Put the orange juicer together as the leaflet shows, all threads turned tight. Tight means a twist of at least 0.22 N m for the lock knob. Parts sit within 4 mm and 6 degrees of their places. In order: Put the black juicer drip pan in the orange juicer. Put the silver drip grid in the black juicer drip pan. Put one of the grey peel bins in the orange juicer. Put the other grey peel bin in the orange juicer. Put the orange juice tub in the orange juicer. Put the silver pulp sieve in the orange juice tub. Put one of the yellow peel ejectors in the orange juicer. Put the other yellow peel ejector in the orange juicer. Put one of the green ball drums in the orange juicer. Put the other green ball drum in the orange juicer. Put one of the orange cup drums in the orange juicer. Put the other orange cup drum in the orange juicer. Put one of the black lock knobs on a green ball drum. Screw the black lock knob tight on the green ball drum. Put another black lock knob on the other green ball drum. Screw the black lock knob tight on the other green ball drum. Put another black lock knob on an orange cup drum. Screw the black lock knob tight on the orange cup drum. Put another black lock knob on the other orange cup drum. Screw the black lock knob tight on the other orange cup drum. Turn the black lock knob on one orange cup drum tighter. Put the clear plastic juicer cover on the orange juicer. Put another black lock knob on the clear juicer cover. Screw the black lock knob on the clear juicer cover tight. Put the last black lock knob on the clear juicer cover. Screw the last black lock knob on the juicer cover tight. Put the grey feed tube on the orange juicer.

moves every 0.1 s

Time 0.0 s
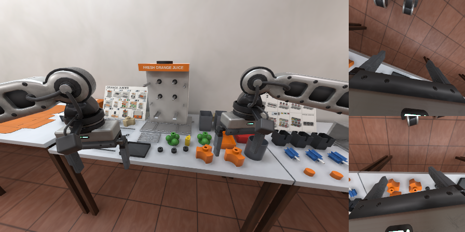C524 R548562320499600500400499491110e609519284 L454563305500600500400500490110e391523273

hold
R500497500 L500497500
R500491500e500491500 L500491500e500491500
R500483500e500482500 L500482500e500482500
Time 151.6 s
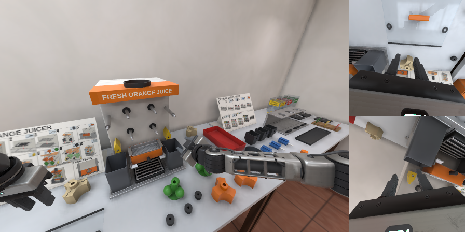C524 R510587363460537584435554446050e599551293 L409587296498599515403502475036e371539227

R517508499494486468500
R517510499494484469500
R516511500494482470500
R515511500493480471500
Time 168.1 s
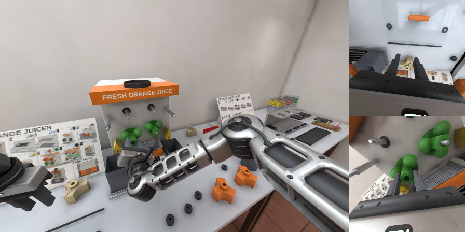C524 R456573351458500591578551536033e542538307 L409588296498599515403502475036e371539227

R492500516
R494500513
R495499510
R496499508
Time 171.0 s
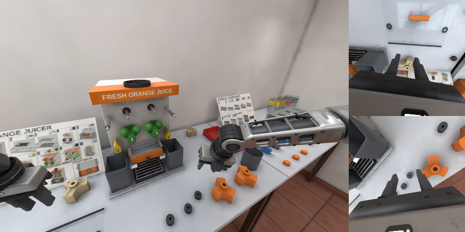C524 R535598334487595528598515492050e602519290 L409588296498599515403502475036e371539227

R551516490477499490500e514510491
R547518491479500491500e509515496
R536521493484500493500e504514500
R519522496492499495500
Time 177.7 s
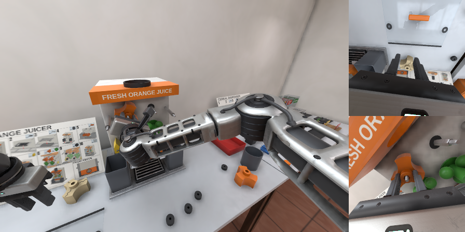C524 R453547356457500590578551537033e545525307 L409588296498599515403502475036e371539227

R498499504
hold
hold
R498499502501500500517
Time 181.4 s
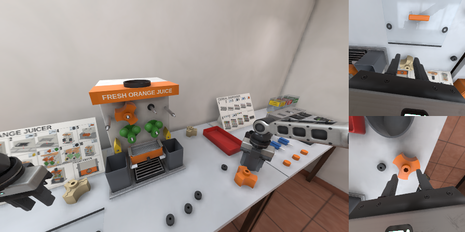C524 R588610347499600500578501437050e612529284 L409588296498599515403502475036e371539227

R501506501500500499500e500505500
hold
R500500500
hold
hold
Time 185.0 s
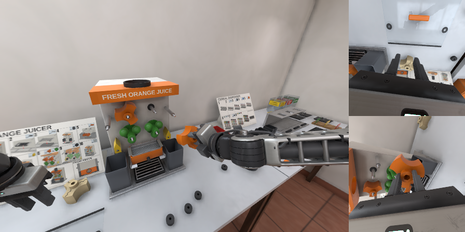C524 R516563343460540583558580489028e609529286 L409587296498599515403502475036e371539227

R456469495521499509500
R458470495520500508500
R460472496518500507500
R463475502516500506500
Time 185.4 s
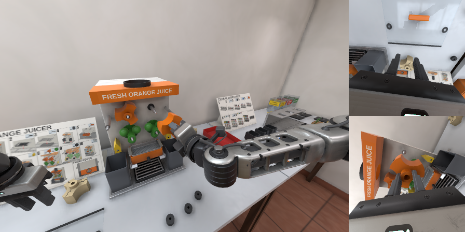C524 R500552341458514589550586510028e594533298 L409587296498599515403502475036e371539227

R467479508513500505500e467502518
R476487514508500503500 Le500499500
R484495516504499501500
R492499512
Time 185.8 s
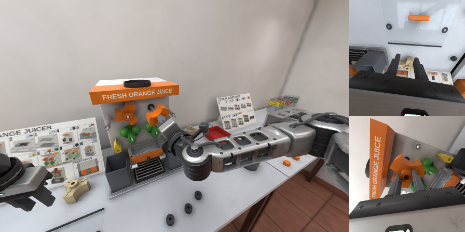C524 R489547347457500590545587521028e583534303 L409588296498599515403502475036e371539227

hold
R500499501
hold
hold
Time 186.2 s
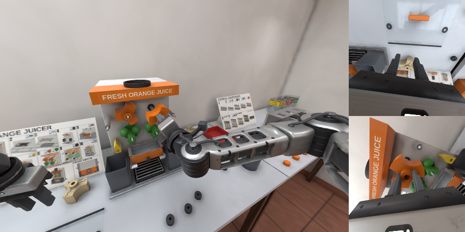C524 R488547348457501590545587521028e583534304 L409588296498599515403502475036e371539227

hold
R497500503500501501500
R494500508500502502500
R494500509
R496500509
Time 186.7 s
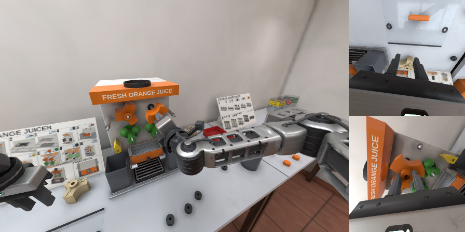C524 R486547350458500591544587520028e580535305 L409588296498599515403502475036e371539227

R496499508
R496499509
R496499509e497497501
R496500509e495496502
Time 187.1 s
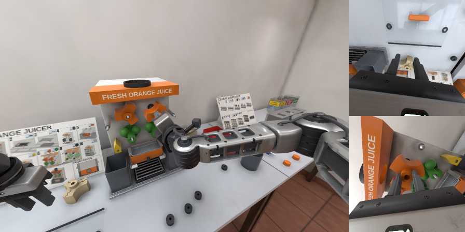C524 R485546354458500591544587520028e579534305 L409587296498599515403502475036e371539227

R494500513 Le500498500
R492500516
R491500519
R491499519
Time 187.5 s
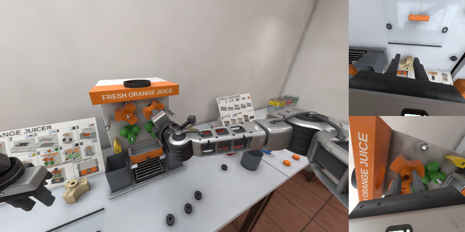C524 R481547361458500591544587520028e575535306 L409588296498599515403502475036e371539227

R493499516
R494499513
R495499510
R497500508
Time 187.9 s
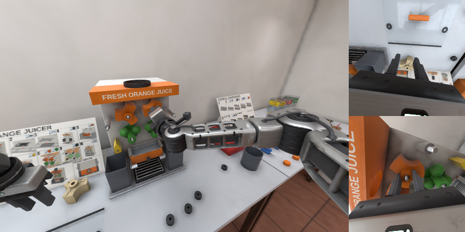C524 R479547367458500591544588520028e572535307 L409588296498599515403502475036e371539227

R498500504
hold
hold
R500500501500500500515
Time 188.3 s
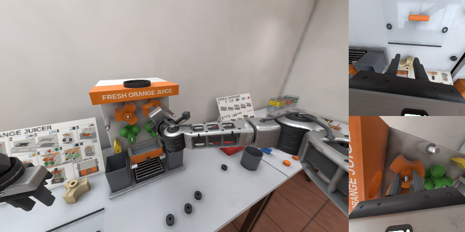C524 R478547368458500591544588520028e571535307 L409588296498599515403502475036e371539227

hold
hold
hold
R501500498e499496500
R505500488
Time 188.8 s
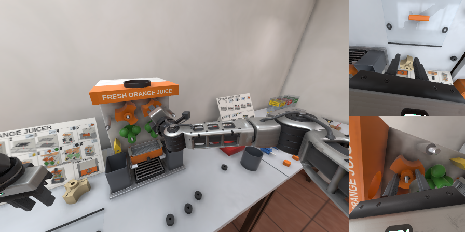C524 R478547368458500591544587520043e572535307 L409588296498599515403502475036e371539227

R511501477
R518507469497500497500
R522515467493500493500
R525528473487499486500e521487492
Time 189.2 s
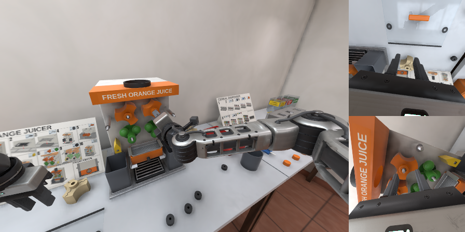C524 R485550356458506591548586516043e579534305 L409588296498599515403502475036e371539227

R526541480482498479500e520480491
R527546484479497476500
R527548485477496476500
R528546484477494477500
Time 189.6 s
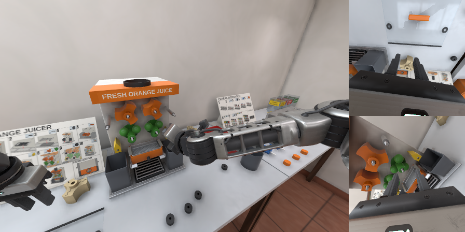C524 R496568348463545581574568497043e587525301 L409587296498599515403502475036e371539227

R528547483477493478500
R528546483477492479500
R528545482476491480500
R529545481475490481500
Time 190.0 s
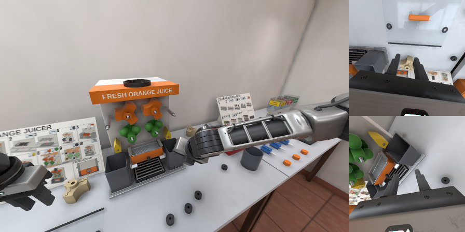C524 R507585342472575560590542489043e590521299 L409587296498599515403502475036e371539227

R529544480475489481500
R528543480475488482500
R528542480475488484500
R525541482477489487500
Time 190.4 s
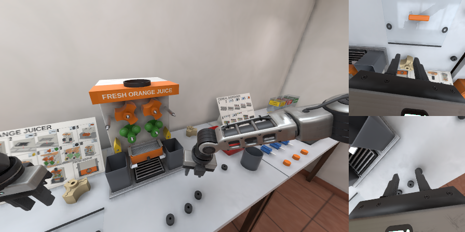C524 R521606332491598520599510496043e588523300 L409587296498599515403502475036e371539227

R520539485481491490500e489517508
R512533491488494494500e489515507
R505525496495497498500
R502514498
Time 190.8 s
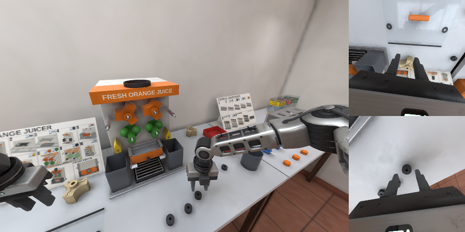C524 R526620328499600500600501505043e584530303 L409588296498599515403502475036e371539227

R500505500
hold
R500500500
hold
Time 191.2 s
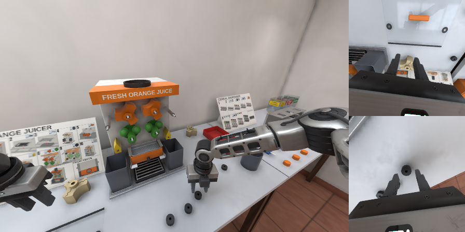C524 R526622328499600500600501505043e584531303 L409588296498599515403502475036e371539227

hold
R499510500500500499500
R498520499
R498523499
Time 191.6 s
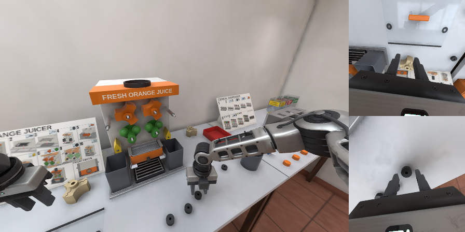C524 R526627328500600500600500505043e583534304 L409588296498599515403502475036e371539227

R499519499
R500511500
hold
R500500500
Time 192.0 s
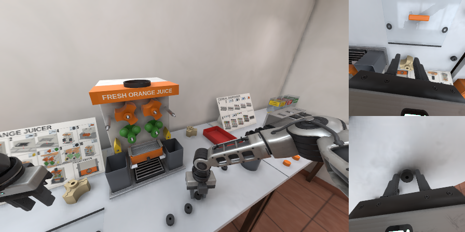C524 R526632328500600500600500505043e581537304 L409588296498599515403502475036e371539227

hold
R500500500500500500460
R500500500500500500460
R500500500500500500470
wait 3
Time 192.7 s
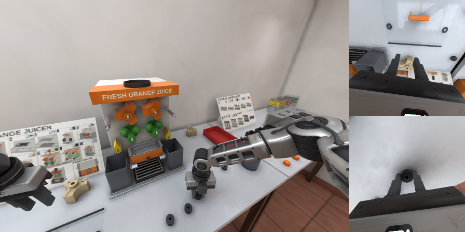C524 R526632328500600500600500505029e581537304 L409588296498599515403502475036e371539227

R499483500500499500500
R498466501502496501500e506476497
R493461505508487503500e509473495
R488466508513477504500
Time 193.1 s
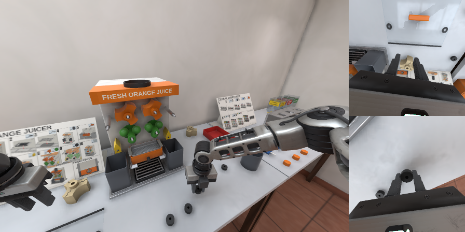C524 R525621329498600506599501514029e584529303 L409588296498599515403502475036e371539227

R484474509517472503500
R483480509519471502500
R484483509519472501500
R484483509520472500500
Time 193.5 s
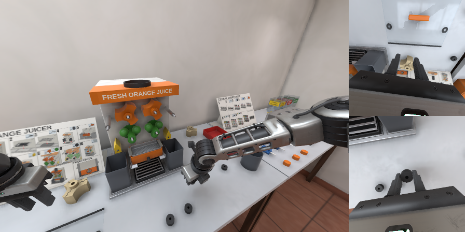C524 R518611332487595529585495553029e586524301 L409588296498599515403502475036e371539227

R484483509521473498500
R484482509522474496500
R484481509522475494500
R484481509523476492500
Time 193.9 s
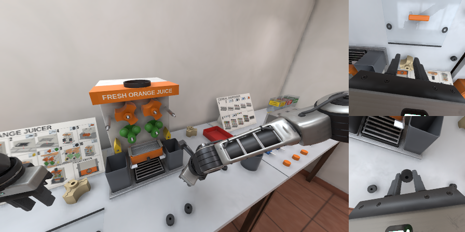C524 R511603336476583551557470576029e586521301 L409588296498599515403502475036e371539227

R485482509524477491500
R484482508525478490500
R484481508526480489500e493505504
R484480508526481488500e494506504
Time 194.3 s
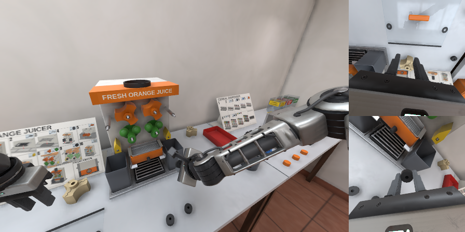C524 R505596339468567567529439574029e583521302 L409588296498599515403502475036e371539227

R485480508526483487500e489502504
R486480507527485485500
R485480507527487485500
R486480507527488484500
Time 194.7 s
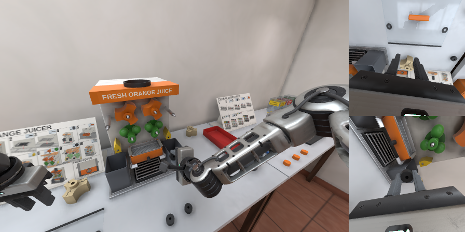C524 R498586343461541582494410543029e576520304 L409587296498599515403502475036e371539227

R487481507526491484500
R487482506525493485500
R486483507525494485500
R486483510524496485500
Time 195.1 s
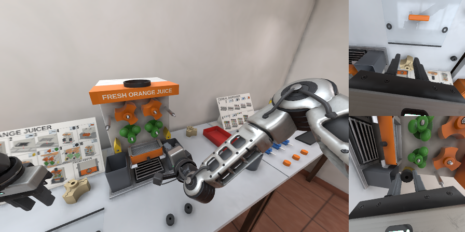C524 R492579346457518589469405504029e565517306 L409587296498599515403502475036e371539227

R485485515521498487500
R484487519518499489500
R485492521511499492500
R488497521505500496500
